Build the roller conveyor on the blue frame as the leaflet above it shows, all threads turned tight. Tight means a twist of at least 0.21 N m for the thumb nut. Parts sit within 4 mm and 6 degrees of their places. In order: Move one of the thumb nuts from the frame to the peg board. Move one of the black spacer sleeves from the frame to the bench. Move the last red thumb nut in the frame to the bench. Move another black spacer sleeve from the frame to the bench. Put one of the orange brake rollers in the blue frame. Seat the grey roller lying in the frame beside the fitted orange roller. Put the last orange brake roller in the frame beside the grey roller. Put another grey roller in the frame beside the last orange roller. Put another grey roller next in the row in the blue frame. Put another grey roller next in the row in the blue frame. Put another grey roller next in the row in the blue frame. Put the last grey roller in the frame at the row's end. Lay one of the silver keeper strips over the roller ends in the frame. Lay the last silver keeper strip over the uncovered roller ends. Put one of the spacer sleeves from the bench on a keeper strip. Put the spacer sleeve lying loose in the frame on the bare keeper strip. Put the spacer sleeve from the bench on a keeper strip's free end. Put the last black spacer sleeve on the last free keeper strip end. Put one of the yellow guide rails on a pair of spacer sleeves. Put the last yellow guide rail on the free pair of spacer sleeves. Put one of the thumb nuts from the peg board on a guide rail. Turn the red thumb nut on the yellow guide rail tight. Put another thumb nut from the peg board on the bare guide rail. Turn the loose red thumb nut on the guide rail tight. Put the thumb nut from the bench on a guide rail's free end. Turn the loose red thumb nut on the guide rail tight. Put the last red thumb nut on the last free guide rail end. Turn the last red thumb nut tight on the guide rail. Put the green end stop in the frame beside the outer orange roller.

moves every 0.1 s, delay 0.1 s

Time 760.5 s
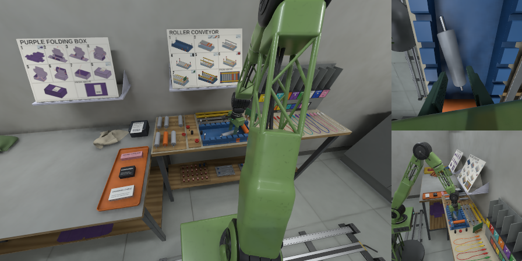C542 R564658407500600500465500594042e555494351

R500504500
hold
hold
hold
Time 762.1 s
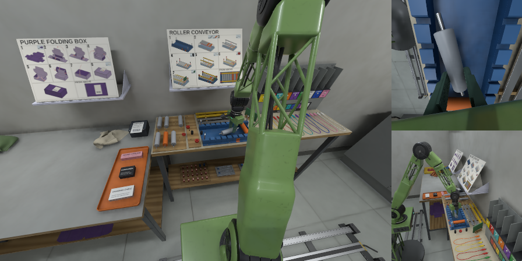C542 R565651409503600498460503591031e553491346

R513490497495485492500
R513494497495484491500
R513495497495484491500
R512496499496484491500
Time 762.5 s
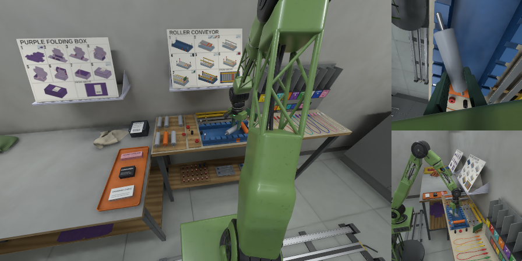C542 R570647407516599493441515579031e551491345

R511497500496484492500
R509498502495484492500
R508498503495484491500
R507499505495484491500
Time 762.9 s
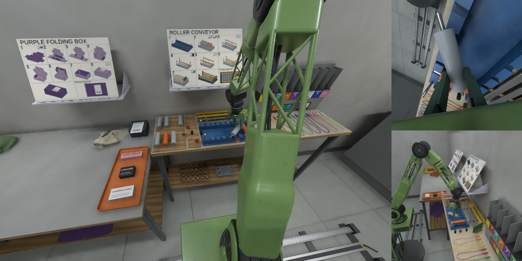C542 R575646408529595491426528561031e549491347

R506499506495485492500
R506500507495485492500
R504501508495484492500
R503502509495484491500
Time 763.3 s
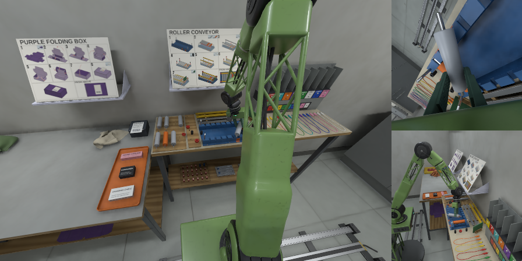C542 R578646410543590493418542540031e546493351

R503502510496484491500
R502501511496484492500
R502501512495484492500
R502502512495485492500
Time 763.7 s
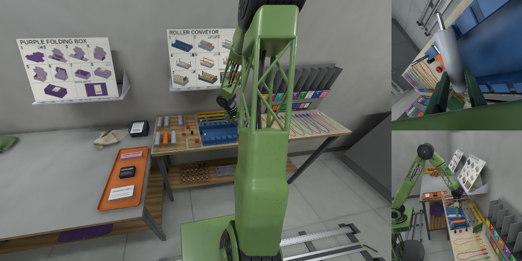C542 R579647415554584498417554516031e542496355

R501502511496486493500
R500501509497489494500
R500501507498491495500
R501501505498494497500
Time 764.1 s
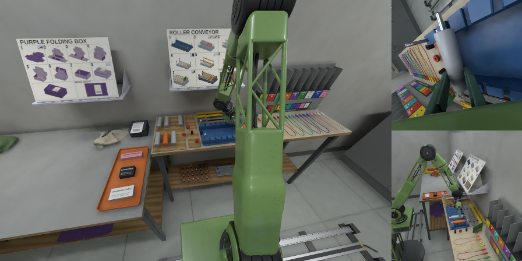C542 R580647419562578504422562497031e540498358

R501500503499496498500
R500500501
hold
hold
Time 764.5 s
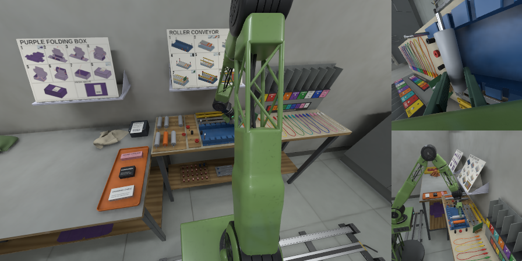C542 R580648420564577507424564493031e540499359

hold
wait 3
R501507500499499500500
R501513500
R501515501
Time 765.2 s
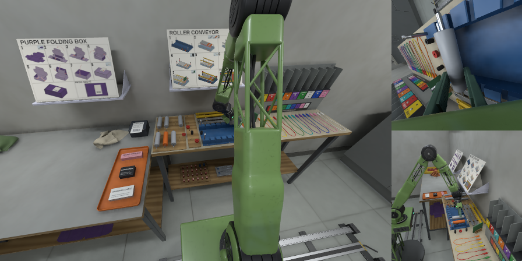C542 R580651420564577506424564491031e540500361

R500511500
R500509500
R500507500
hold
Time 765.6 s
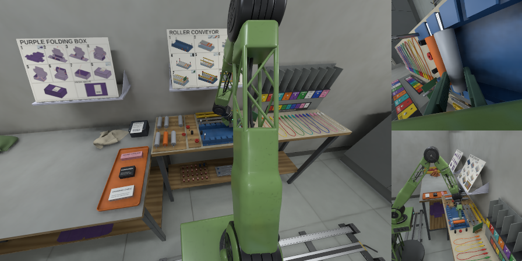C542 R580655420564577506424564492031e540503364

hold
R500500500500500500511
hold
hold
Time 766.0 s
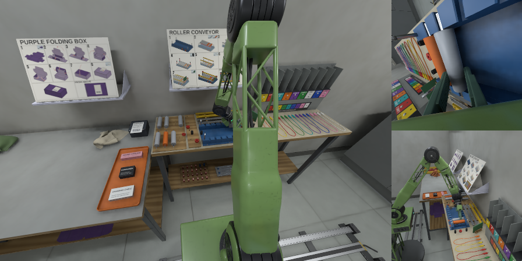C542 R580655420564577506424564492041e540503364

hold
R499499500
R494492499
R487485498
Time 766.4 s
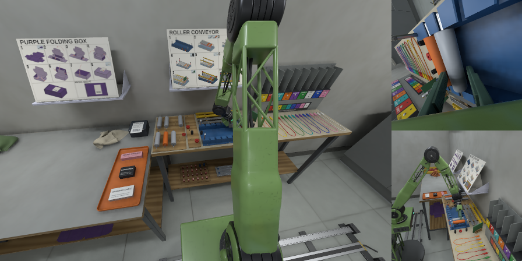C542 R578653420564577506424564491042e539502363

R473485494500500504500
R461491491499500508500
R453494488498500510500
R448498487498500512500
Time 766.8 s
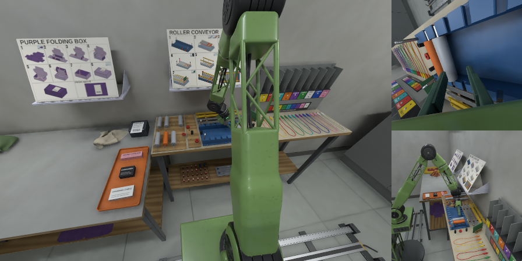C542 R561649417555584506417555491042e533497356

R446500486498500513500
R446500485498500513500
R445500486498500513500
R445499486498501514500
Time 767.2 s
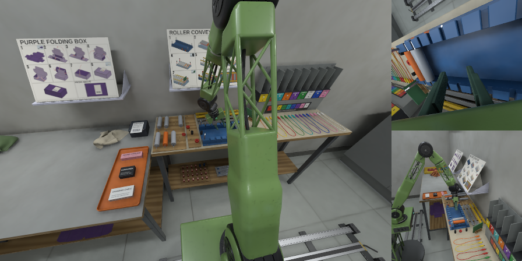C542 R540649412540591504409541490042e525493348

R445499486498501514500
R445500486498500514500
R445499486498500513500
R446498486498500513500
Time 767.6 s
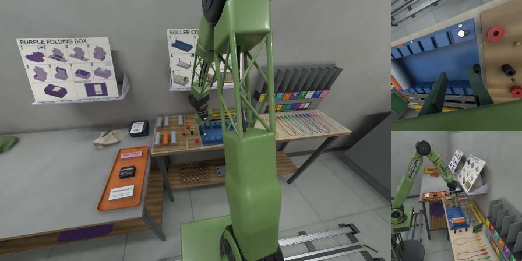C542 R516648407522597502403522490042e518490343

R449499487498500513500
R454499488498500512500
R461499490499501510500
R469499492499501508500
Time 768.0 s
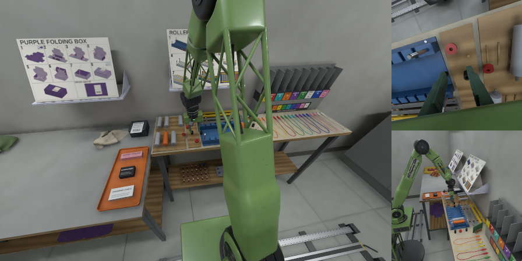C542 R496647402506600501401506490042e513489339

R479499495499500506500
R487500497
R493500498500500502500
hold
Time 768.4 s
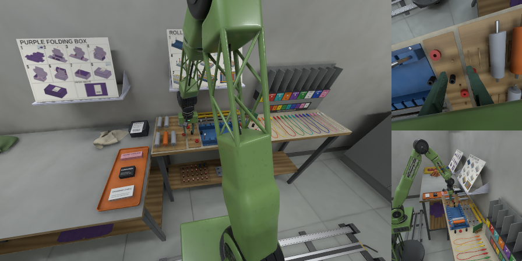C542 R490647400500600500401500490042e512489338

hold
hold
B500501500
B501508500
B501521500
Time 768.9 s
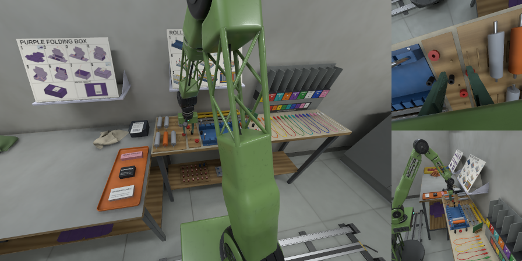C542 R490647401500600500401500490042e511489338

B500536500
B500547500
B500553499
B500554499
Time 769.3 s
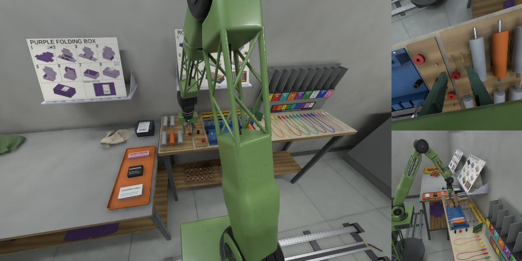C542 R490647400500600500401500490042e509489338

B501550499
B501541500
B500528500
B499514500
